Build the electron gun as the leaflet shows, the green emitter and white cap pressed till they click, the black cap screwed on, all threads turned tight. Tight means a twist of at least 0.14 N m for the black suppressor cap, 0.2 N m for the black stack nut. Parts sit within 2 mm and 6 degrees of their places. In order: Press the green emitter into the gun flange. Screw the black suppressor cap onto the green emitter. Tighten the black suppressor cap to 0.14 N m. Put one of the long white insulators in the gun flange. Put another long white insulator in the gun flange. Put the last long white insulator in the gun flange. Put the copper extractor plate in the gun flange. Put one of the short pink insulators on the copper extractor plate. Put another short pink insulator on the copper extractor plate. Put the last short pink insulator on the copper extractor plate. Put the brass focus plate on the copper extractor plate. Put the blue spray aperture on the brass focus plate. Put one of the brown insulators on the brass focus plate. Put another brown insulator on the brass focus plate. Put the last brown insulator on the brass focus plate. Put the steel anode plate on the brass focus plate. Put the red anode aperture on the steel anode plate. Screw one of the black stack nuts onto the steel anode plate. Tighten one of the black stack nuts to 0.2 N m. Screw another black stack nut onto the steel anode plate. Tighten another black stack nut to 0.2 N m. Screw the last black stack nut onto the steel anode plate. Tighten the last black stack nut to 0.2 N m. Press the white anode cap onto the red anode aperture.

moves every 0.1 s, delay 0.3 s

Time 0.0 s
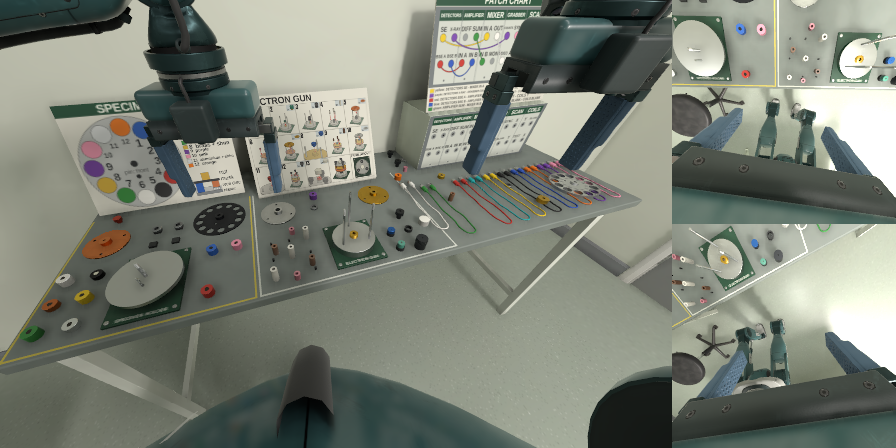C542 R550535313500600500600500508110e604485261 L461547319500600499600500509110e396505284

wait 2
R502500500
R504499500500502500500
R507498500501503501500
R510497500502504501500e505502491
R513497500502505501500e505501488
R515497500502506502500e507503487
R517497500502506503500e509505486
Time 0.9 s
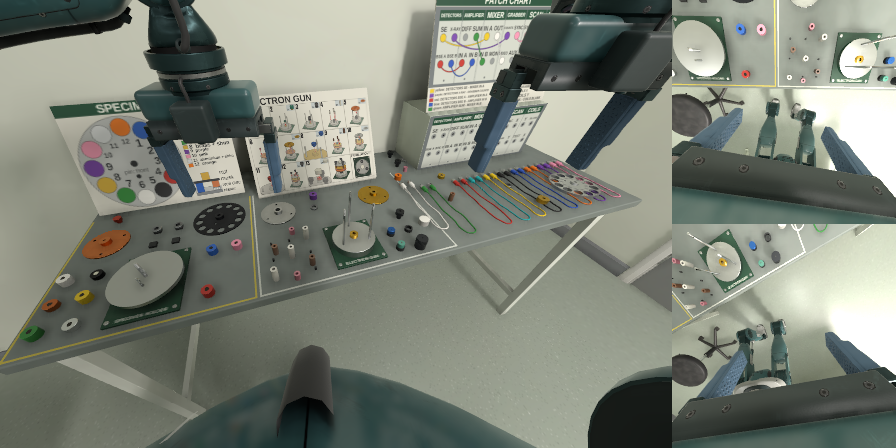C542 R552534313499600501600501505110e605485260 L461547319500600499600500509110e396505284

R520498499502507503500e510506484
R521498498502508503500e510508483
R522498497502508504500e511510482
R523499497502509504500e512512481
R524500496502509505500e513514481
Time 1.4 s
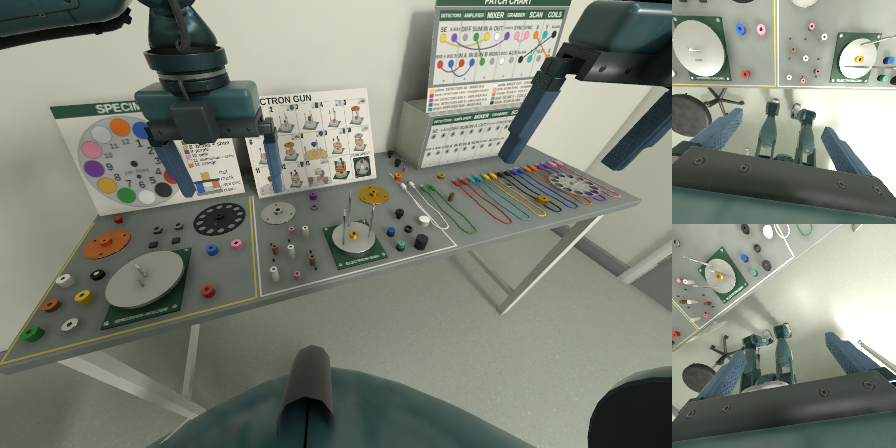C542 R561533313495600505600506493110e610488252 L461548319500600499600500509110e396505284

R524502495502509506500e514517481
R523504495502509507500e514519481
R522507495501508508500e514521483
R520508495501507508500e514524485
R518510496500507509500e513526487
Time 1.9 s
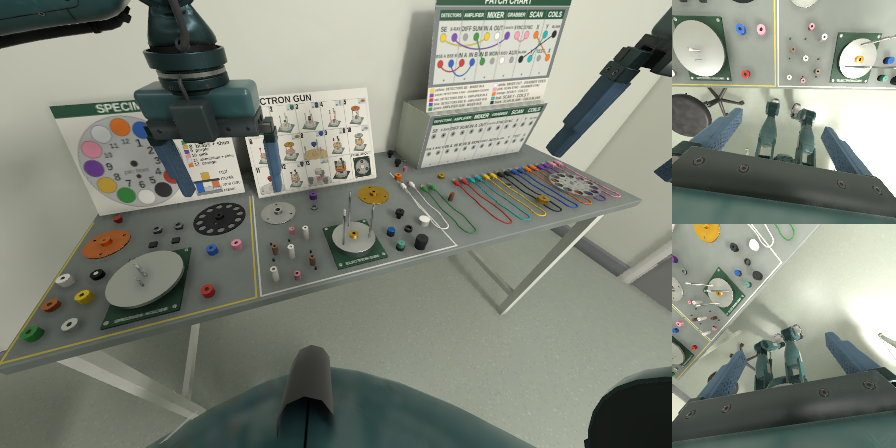C542 R573532311486598511596516478110e617495242 L461547319501600499600500509110e396505284

R514512496500506509500e512527490
R511514497500504509500e512529493
R507516499500503509500e511529496
R503517500499502510500e510530500
R498517501499500510500e509531504
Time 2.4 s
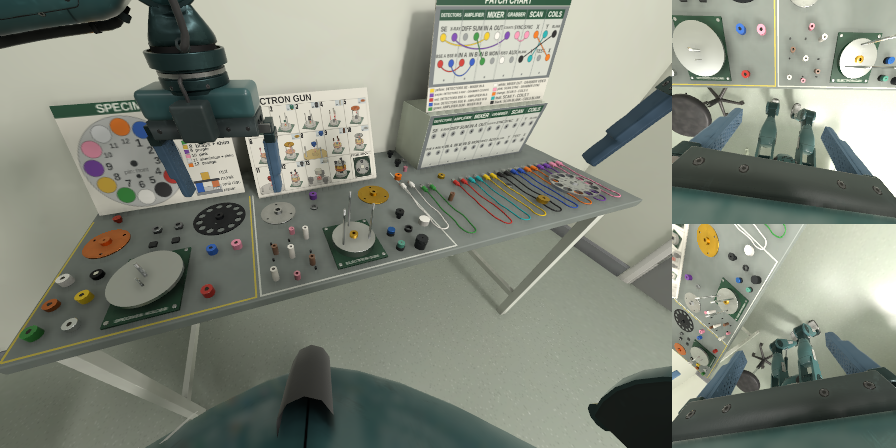C542 R583538309471595514588532466110e624508234 L461547319500600499600500509110e396505284

R494517503498499509500e508530509
R490516505498497507500e507529513
R486515506498496507500e505526517
R483514506499495506500e503523519
R481512507499494504500e502519521
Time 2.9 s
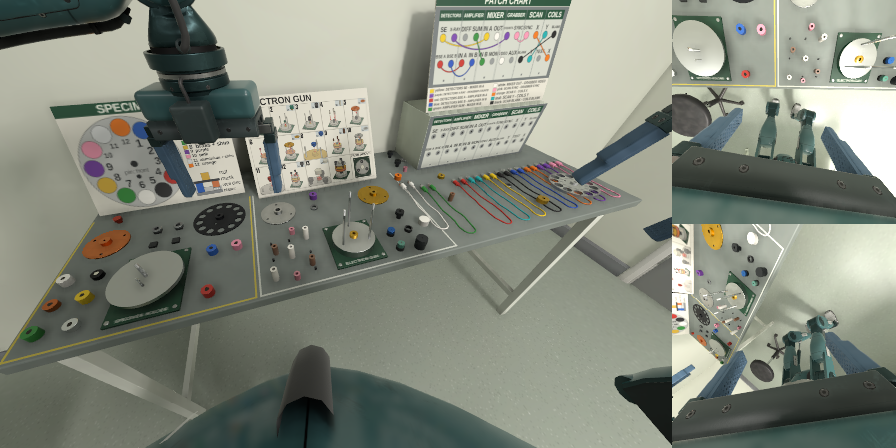C542 R583547309455588513581547464110e629525235 L461547319500600499600500509110e396506284

R478510507498493503500e501515525
R477509507498492502500e499511526
R477507506499492500500e497508526
R477506505499492498500e496505528
R477504505500491497500e495498526 Le499498499
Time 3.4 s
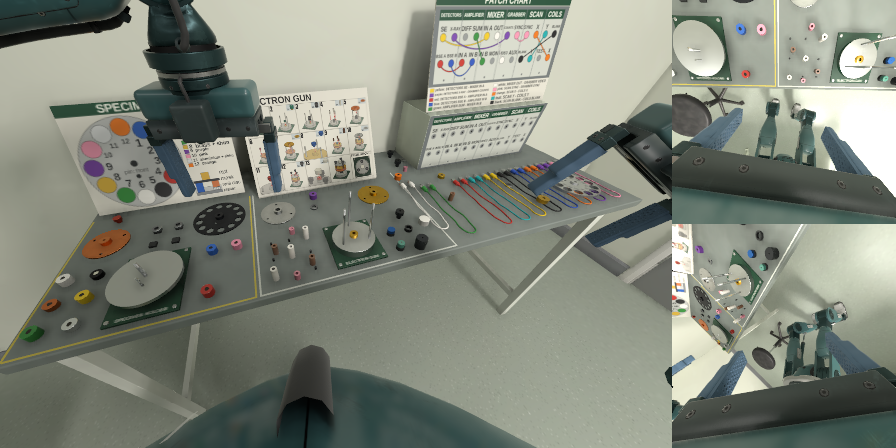C542 R573553313446584505580553472110e631535246 L461547319500600499600500509110e396505284

R478504504500491496500e494493524
R479501504501491494500e493488525 Le500499499
R481501503501493492500e491485524
R486501502501494491500e493485518
R489501502501495491500e492483517
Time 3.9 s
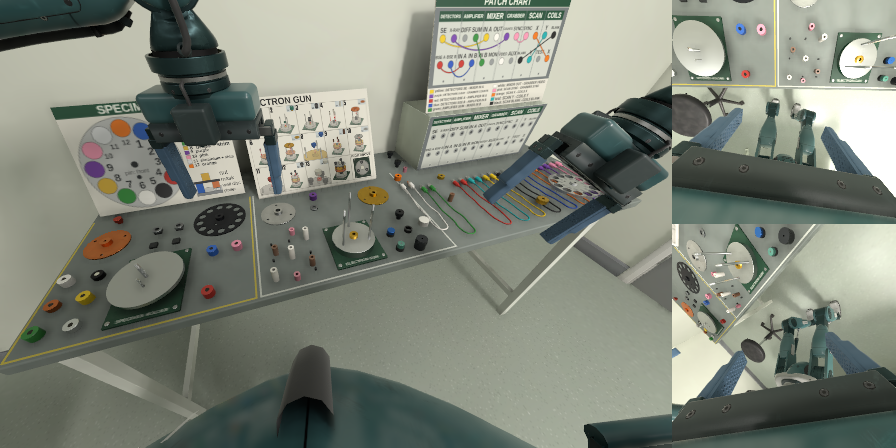C542 R561557315450587495586549484110e628538259 L461548319500600499600500509110e395506284

R492500502501496491500e492479513
R494499502501497490500e492478511
R496498502502497490500e492479509
R499499502502498490500e492480507
R501499502502499490500e493480504
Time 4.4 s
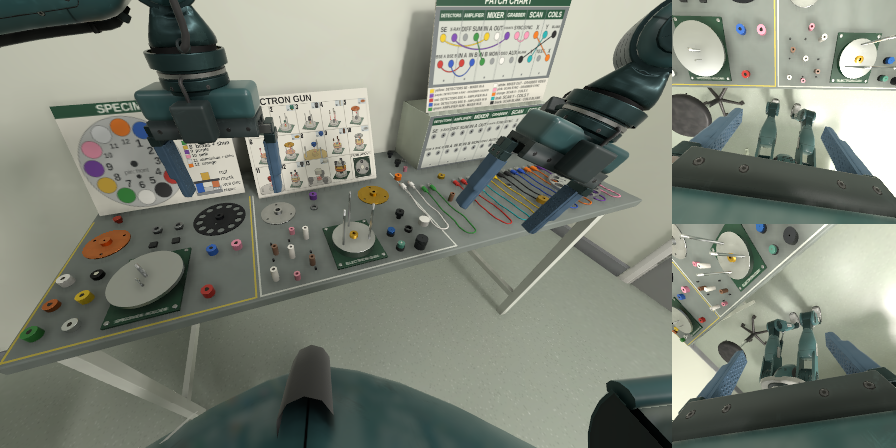C542 R554557317465594493594534494110e624528269 L461547319500600499600500509110e396505284

R503498502502500491500e493480502
R504497502502500491500e494481500
R505496501502501492500e494483499
R506497501502501492500e494484498
R506497501502501493500e495485497
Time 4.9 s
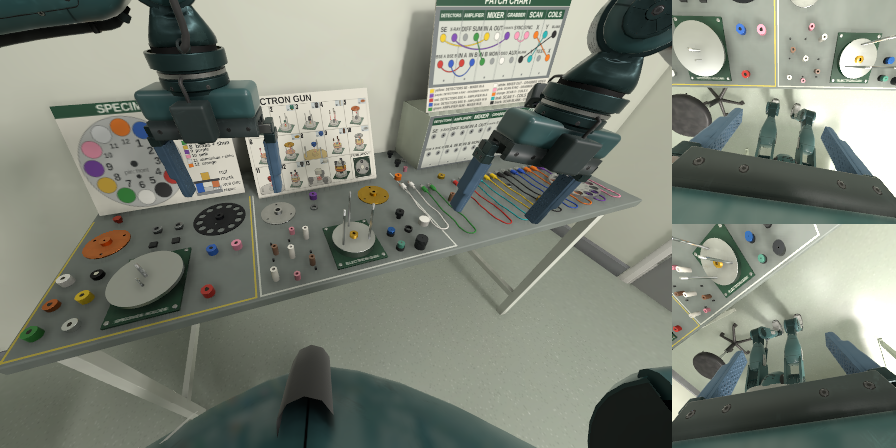C542 R555556318483598495598517497110e620517273 L461547319500600499600500509110e396505284

R506497501501501494500e495486497
R505497501501501495500e496488497
R504497501501501496500e497491497
R504498501501501497500e498493498
R503499500501501498500e499495497
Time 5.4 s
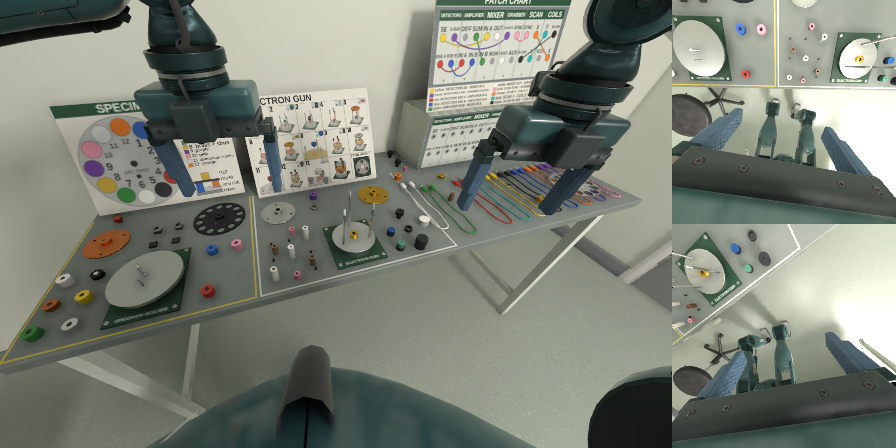C542 R557554318496600498600504495110e617509271 L461547319500600499600500509110e396505284

R502499500e499497498
R501500500500500499500e499499500
hold
hold
hold
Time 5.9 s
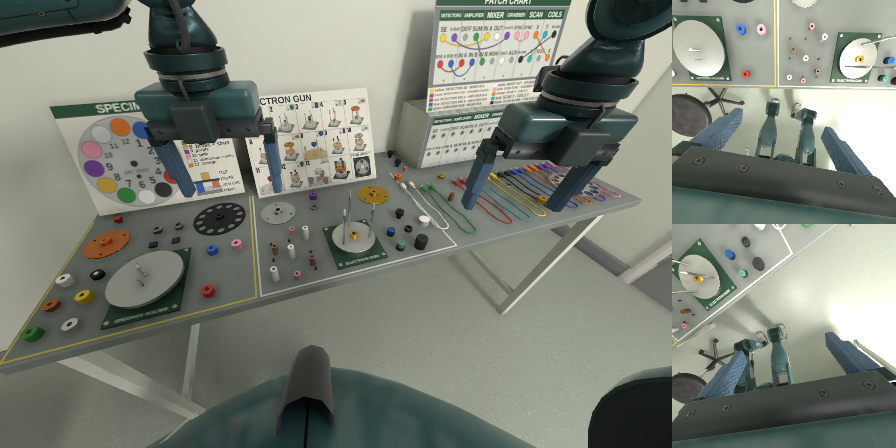C542 R559553318500600500600500494110e616505270 L461547319500600499600500509110e396505284

B503500502
B513501510
R499500501 B528503521
B543506531
B553507538
B558508542
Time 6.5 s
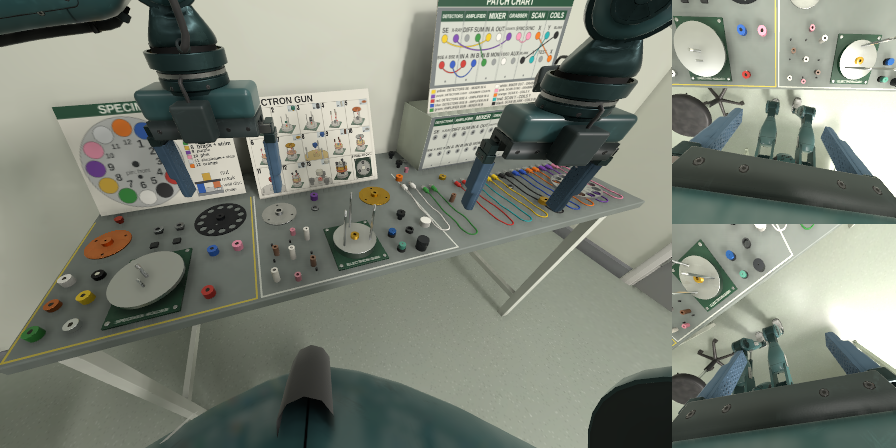C542 R559553319500600500600500494110e616505271 L461547320500600500600500509110e395505285

B558508542
B552507538
B542505531
B528503521
B512501509
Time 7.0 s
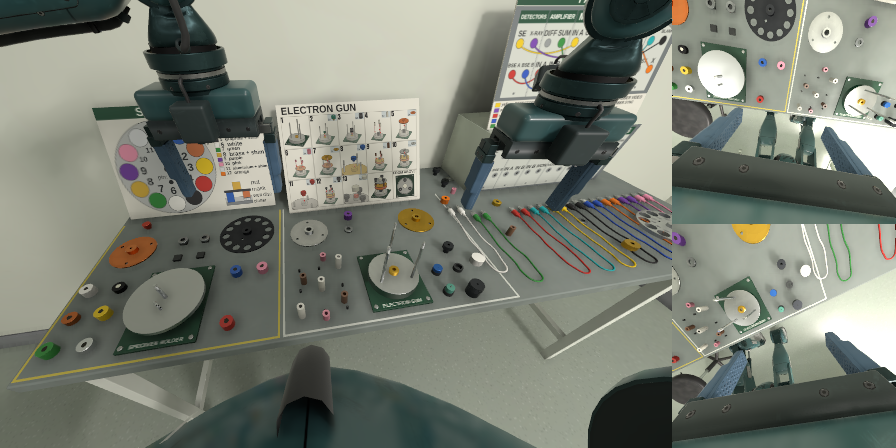C542 R559553318500600500600500494110e616505270 L461547319500600499600500509110e396505284

hold
hold
R501497499500501500500 L499496498 B501500501
R501498499498502500491e501503501 L496495499500499500486
R504508494495507501500e504509501 L489500493500498500500
